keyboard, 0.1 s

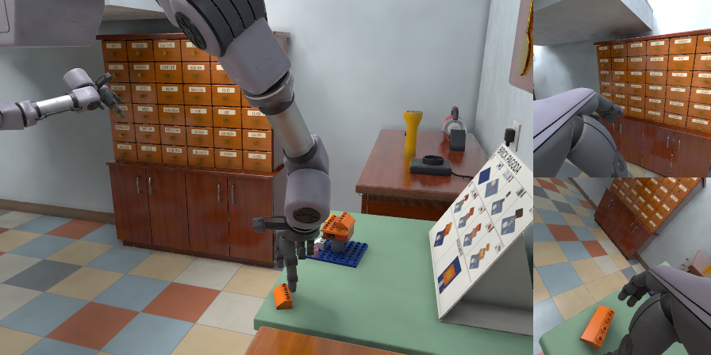R 39 426 767, 0 100 2, -11 -2 99, 75, tips 15 2 124, 25 91 125, 5 91 125, -11 40 66, -27 38 59. L -540 203 1587, 46 75 48, 41 30 -86, 96, tips 15 12 123, 26 -105 124, 5 -106 125, -16 -106 122, -40 -102 103. Base. Camera 496, 0 29 96, 100 1 0

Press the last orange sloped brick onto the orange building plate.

R> f1 w1
